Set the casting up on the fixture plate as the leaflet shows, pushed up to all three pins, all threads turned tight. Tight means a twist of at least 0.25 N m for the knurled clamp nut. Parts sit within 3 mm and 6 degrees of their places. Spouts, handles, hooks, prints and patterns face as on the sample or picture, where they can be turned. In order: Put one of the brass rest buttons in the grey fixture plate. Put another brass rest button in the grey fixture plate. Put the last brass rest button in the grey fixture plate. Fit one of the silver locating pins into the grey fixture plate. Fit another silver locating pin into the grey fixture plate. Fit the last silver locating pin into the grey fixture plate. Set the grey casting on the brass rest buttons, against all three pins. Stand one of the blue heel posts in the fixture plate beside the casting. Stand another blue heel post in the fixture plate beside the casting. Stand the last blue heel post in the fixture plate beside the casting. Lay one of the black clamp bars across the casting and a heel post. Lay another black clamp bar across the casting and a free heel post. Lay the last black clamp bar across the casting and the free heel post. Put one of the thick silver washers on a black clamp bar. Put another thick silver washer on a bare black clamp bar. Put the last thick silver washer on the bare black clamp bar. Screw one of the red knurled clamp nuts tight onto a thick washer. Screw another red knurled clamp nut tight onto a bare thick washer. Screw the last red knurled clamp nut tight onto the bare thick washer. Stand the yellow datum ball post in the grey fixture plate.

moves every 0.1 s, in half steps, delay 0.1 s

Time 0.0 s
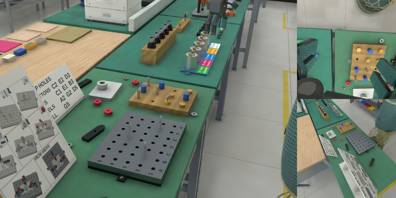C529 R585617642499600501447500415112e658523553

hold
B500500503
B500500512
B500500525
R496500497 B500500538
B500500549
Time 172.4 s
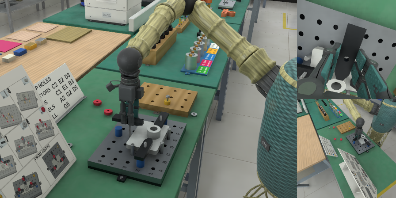C529 R491668530500600500533500594033e547584633

hold
hold
hold
R502498498
R504498499
R504500499
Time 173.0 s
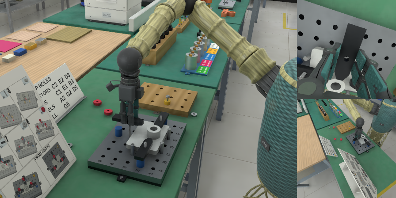C529 R491669531500600500533500594033e547584634

hold
R502502498
R500506498
R500510500
R500510500
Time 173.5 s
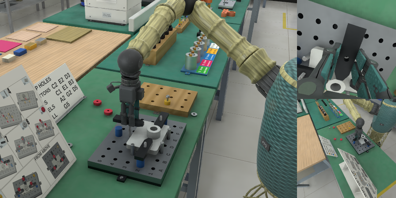C529 R492670530500600500533500594033e547584633

R502508500
R502508498
R500508498e496510501
R500510498
R500510500
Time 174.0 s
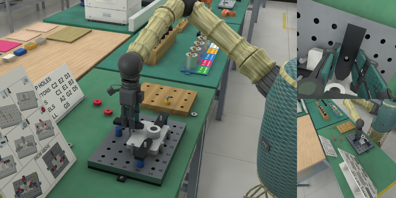C529 R492673530500600500533500594033e546585633

R500508500
R500508498
R500508498
R500508500
R502508500
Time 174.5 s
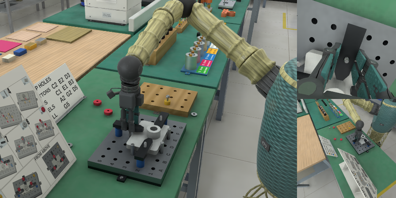C529 R491676530500600500533500594033e545587633

R502508498
R502508498
R500506500
R500502500
hold
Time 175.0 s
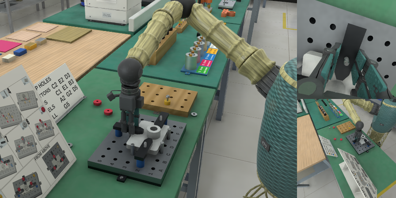C529 R492678531500600500533500594033e545587633

hold
R500500498500502500510
R500500498500502500508
hold
R502498500
R502490500
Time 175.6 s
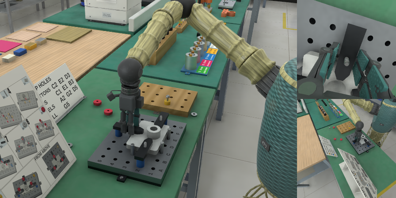C529 R492678530500600500534500594041e545587633

R500482500
R500468498
R498456498e510488504
R492456499e506490501
R482466499e501492496
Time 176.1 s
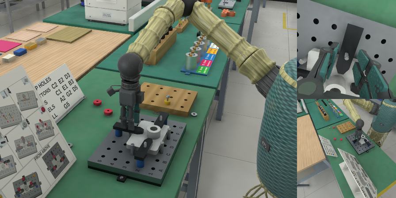C529 R492672530500600500534500594041e546585634

R472478498e496494489
R464486494500500500504e490498484
R459494493e485502481
R450500494e479506476
R440506493e474508472
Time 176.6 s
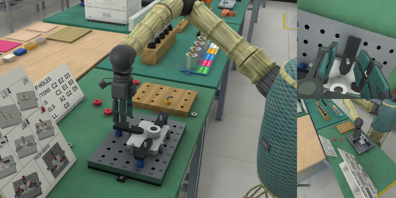C529 R484666530500600500534500594045e545584631

R432512493e470512469
R424518492e465516464
R416524491e462520460
R409530490e459526453
R407534489e457530451
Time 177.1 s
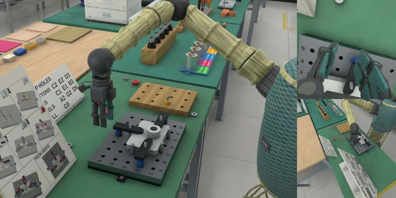C529 R464670528501600500534500594045e536588621

R410536490e457532451
R418536491e462532456
R431536491
R440536493
R451534492
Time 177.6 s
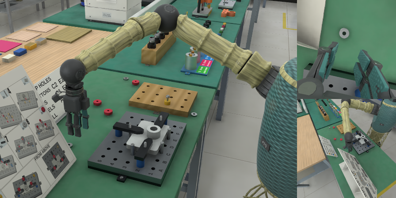C529 R441680526501600500534500594045e525597608

R462532494
R478530497
R488526498
hold
R500504498
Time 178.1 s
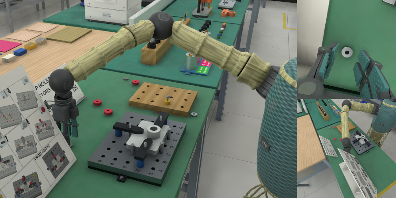C529 R432688525500600500534500594045e520602602

hold
R500498502
R500500502
R502506500
R504512501e497512506
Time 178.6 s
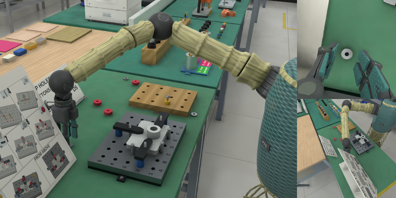C529 R432689525500600500534500594045e520602602

R504520501
R504526501
R502524498
R502516498
R502508498
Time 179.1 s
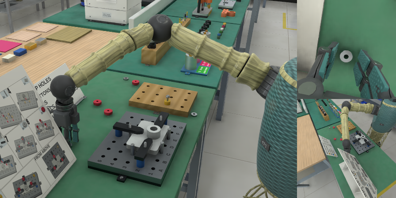C529 R433694525500600500534500594045e520605603

hold
R500500500
R500500500500500500474
hold
hold
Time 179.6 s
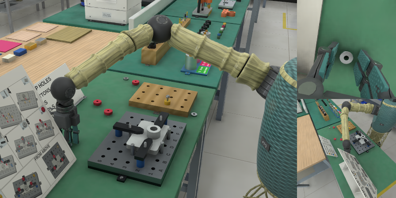C529 R433696525500600500534500594040e519606603

hold
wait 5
R500496498
R502492498
R506484501
R510474502
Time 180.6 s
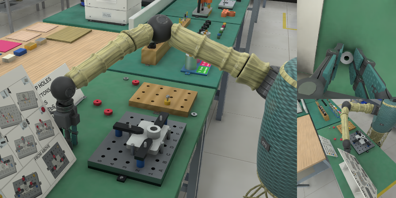C529 R433695525500600500534500594024e520605603

R520466501
R532460501
R544458503e522476530
R554458506
R564458508
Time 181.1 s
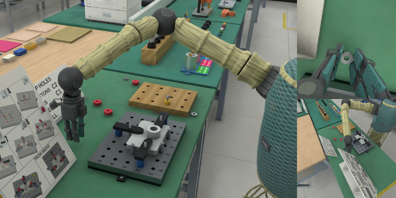C529 R441685526499600500534500594024e524599607

R574454508
R584454507e539468547
R592454508e541470549
R592458508e541472547
R590460508e542474543
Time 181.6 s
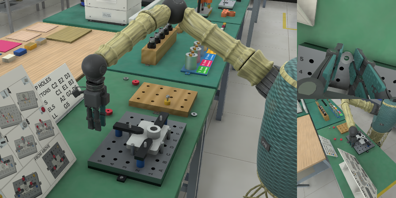C529 R463673528499600500534501594024e534590620

R584466507e538478538
R578472506e535482534
R568480507e530488529
R560490505e525492524
R548498504e517496519
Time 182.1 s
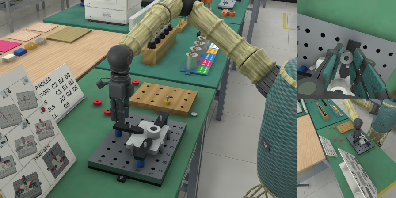C529 R484666530499600500534501594024e544584630

R538506502e510500514
R526514502e505504509
R514520502e499506504
R506514499e498504502
R502504498e498502500
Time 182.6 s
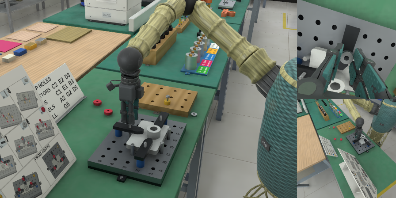C529 R491669531500600500534500594024e547584634

hold
hold
R500500498
R501500496
R503500494
R503502496
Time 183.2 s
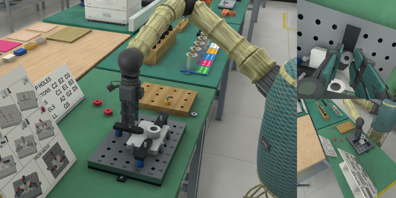C529 R492669531500600500534500594024e547584634

R500504498
R500508500
R500510500
R500510500
R500510498
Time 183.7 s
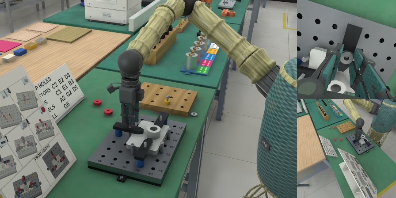C529 R492671530500600500534500594024e546585634

R500510498
R500510498
R500510500
R502510500
R502510500
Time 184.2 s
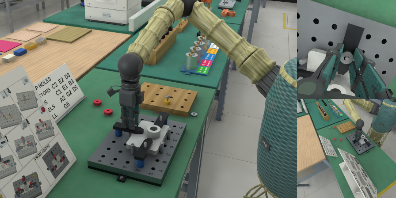C529 R492674530500600500534500594024e546586633

R500508500
hold
hold
R500502498502500500512
R500500498
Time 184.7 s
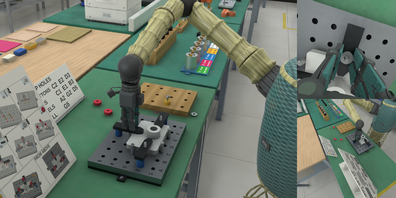C529 R492675530500600500534500594025e545586633

hold
R502496500
R502490500
R500482500
R500476502e507500507
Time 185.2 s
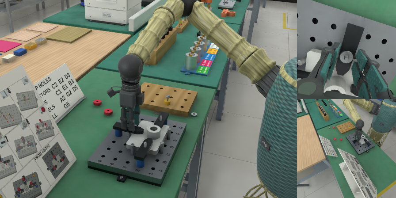C529 R492674530500600500534500594036e546585633

R499472506
R499474518
R498480528500500500508
R497486542
R496490554
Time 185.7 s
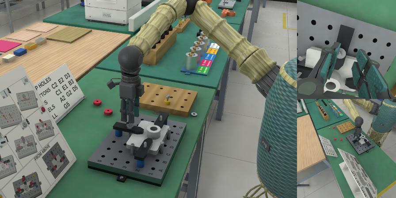C529 R491668535500600500534500594042e549585637

R495494568e532524552
R493498580e537532561
R492502590e543534563
R493504598e549538564
R494508602
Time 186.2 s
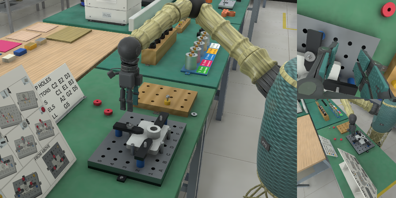C529 R490667557500600500534500594044e559591651

R491510606
R491510606
R491512608e550554556
R491512606
R491514608
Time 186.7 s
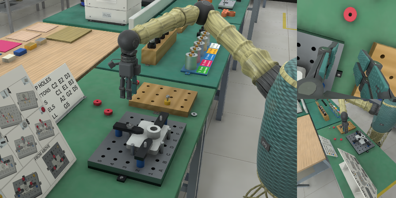C529 R487670586500600500534500594044e573604668

R491514608
R491512606
R491512608
R491512606e542554531
R491512606
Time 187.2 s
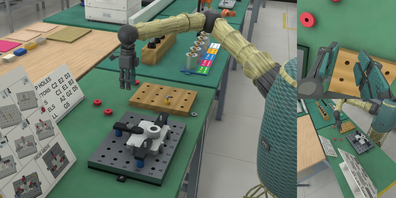C529 R485674616500600500534500594044e586617679

R491514608500500500500
R491512608
R491514608
R489514606
R490516602
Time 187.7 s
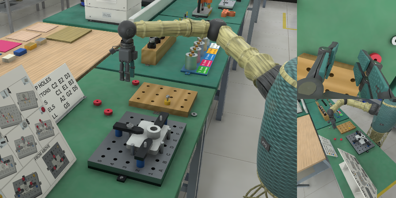C529 R483678645500600499534501594044e596630685

R492518600
R492518592
R492518578
R494518564
R496516548
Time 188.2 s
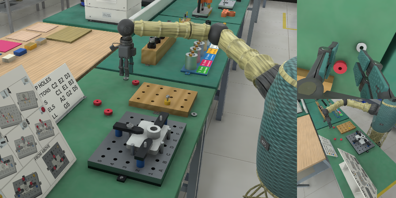C529 R481684671500600499534501594044e599636686

R498516536
R499516520
R499516506
R501508496
hold
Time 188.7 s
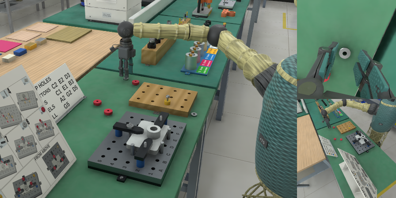C529 R480690680500600499534501594044e600637687

hold
hold
hold
hold
R501498492
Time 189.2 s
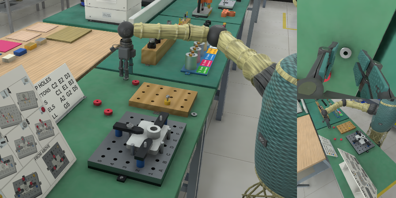C529 R480690679500600500534500594044e600637687

R501500492
R503502496
hold
hold
R500508500
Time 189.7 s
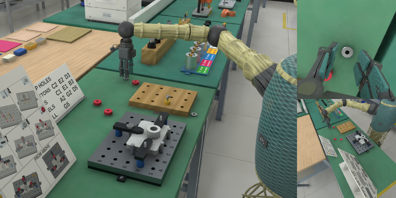C529 R480689678500600500534500594044e601637687

R500516502
R500524502
R500530502
R500526502
R500520500
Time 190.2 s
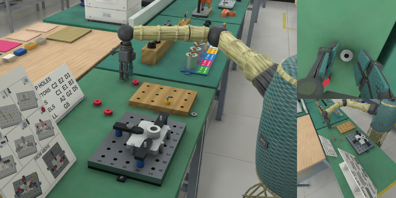C529 R480694679500600500534500594044e600638687

hold
R502504498
R502500498500500500474
hold
R501500496
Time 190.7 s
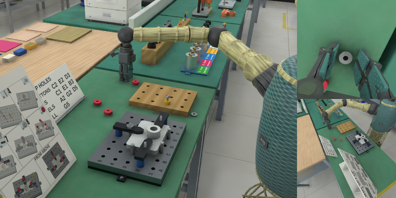C529 R480696679500600500534500594034e600638687

hold
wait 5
R501498496
R503494496
R503486494
R504478488
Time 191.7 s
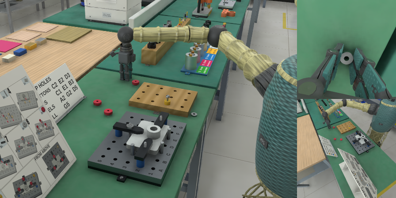C529 R480696679500600500534500594024e600638687

R506474477
R512472463
R516472450
R520472436
R524472423
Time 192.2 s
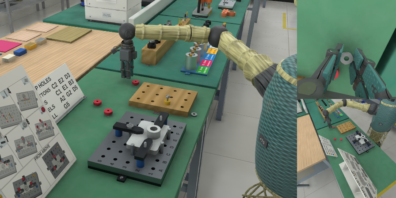C529 R482689672500600500534500594024e602638687

R526474411
R529474403
R530474399
R531476396
R531480396
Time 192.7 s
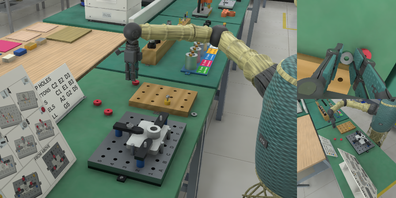C529 R489682649499600500534500594024e602637687

R532482398
R532482398
R532484400e485488494
R532486402
R531486406
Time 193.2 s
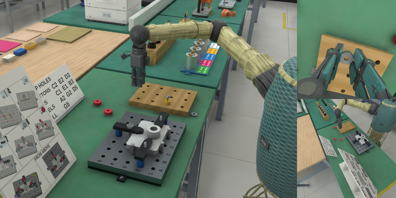C529 R498675620499600501534499594024e597631685

R529486407498500500500
R531486408
R530482399
R533478394
R534480390e453440462
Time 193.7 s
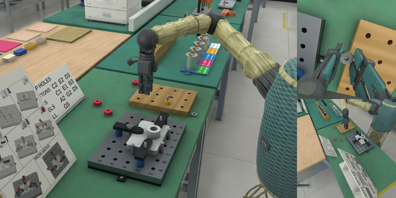C529 R507671593500600501534500594024e589618680

R532482390e452442460
R531486396e451440454
R531490406e453444452
R529490407
R526494415
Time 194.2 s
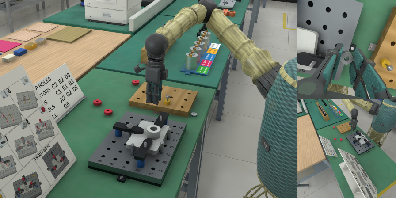C529 R515667565500600501534499594024e576601668

R522498427
R517504444
R511510455
R507514469
R505514481e485502490
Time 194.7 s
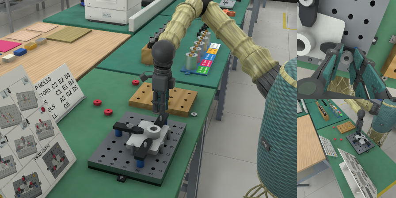C529 R521667547500600500534500594024e567590656

R503510492
hold
R500500500
hold
hold
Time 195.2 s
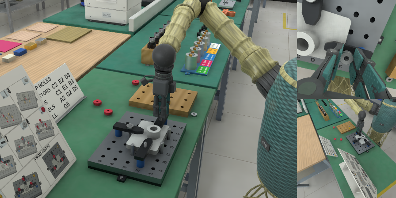C529 R521669545500600500534500594024e565590655

hold
R500500502
R500500502
R500500502
hold
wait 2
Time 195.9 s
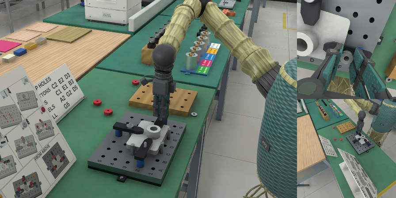C529 R521670546500600500534500594024e565590656

hold
R503500496
hold
R503502496
R500506498
R500508500
R500508500
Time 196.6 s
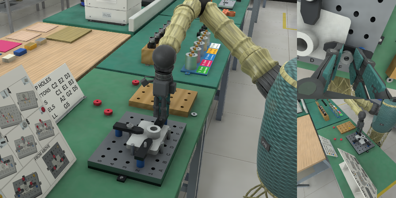C529 R521671545500600500534500594024e565590655

R500510498
R500510498
R500510498
R502510500
R502510500
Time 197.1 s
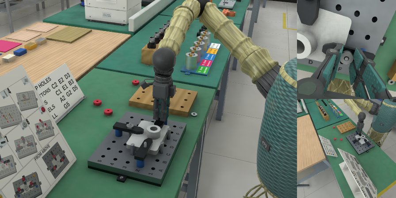C529 R521673545500600500534500594024e564591655

R500510500
R500510498
R500506498
hold
hold
R500500500500500500512
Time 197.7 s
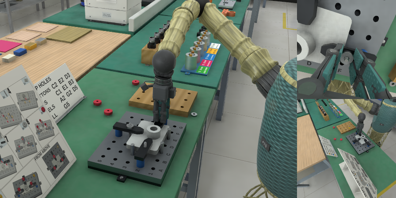C529 R522675545500600500534500594024e563591655

hold
hold
R500498498
R500492498
R500486498
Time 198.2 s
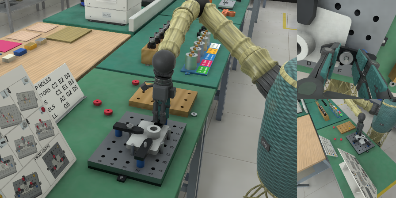C529 R522675545500600500534500594036e564591655

R500474500
R500464500e508494503
R502452500e512490502
R500446498e512486500
R500456498
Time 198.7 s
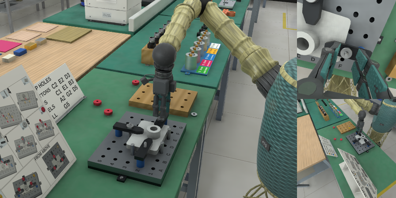C529 R521667545500600499534501594036e566589656

R500470498
R500484500
hold
hold
hold
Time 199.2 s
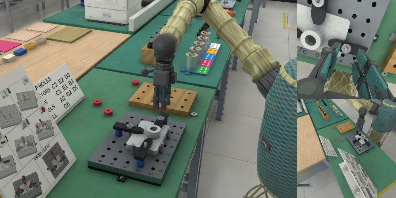C529 R521660545500600499534501594036e568587656

B496500498
B484500490
B468501479
R512494502 B456501471
B450501469
